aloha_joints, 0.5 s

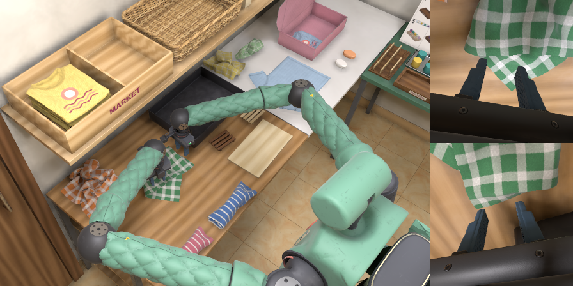R joints 79 33 -90 91 80 -84 -30, 837 -100 881, 0 0 -100, 100 -2 0, 40. L joints 95 31 -112 97 91 -70 51, 795 84 886, 0 0 -100, -25 -97 0, 40. Torso joints 693. Base. Camera -25 700 2474, 39 -46 -80, -73 -68 4
[1.662, 0.545, -1.959, 1.701, 1.594, -1.219, 0.887, 0.37, 1.384, 0.574, -1.573, 1.591, 1.402, -1.467, -0.524, 0.36, 0.693, 0.000, 0.000, 0.000]

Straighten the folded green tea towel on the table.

[1.667, 0.548, -1.974, 1.769, 1.571, -1.207, 1.298, 0.37, 1.374, 0.584, -1.576, 1.625, 1.392, -1.464, -0.508, 0.36, 0.692, 0.000, 0.000, 0.000]
